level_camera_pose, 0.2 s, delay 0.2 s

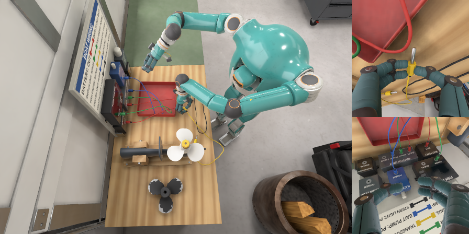R -175 786 627, -66 68 -31, 9 -34 -94, 26, tips 0 -22 129, 12 21 130, -12 21 131. L 41 1040 503, 8 96 -26, 75 11 65, 9, tips 0 14 129, 12 -11 130, -12 -12 131. Base. Camera 1063, -1 92 40, 100 1 0
R456696407434568469509466406026t500500500i500500500m500500500 L510760376508596474575511565009t500500500i500500500m500500500 B500500500

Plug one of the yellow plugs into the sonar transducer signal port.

R456696407434568469509466406027 L510762376508596474575512565000t500479485i500519488m500519488
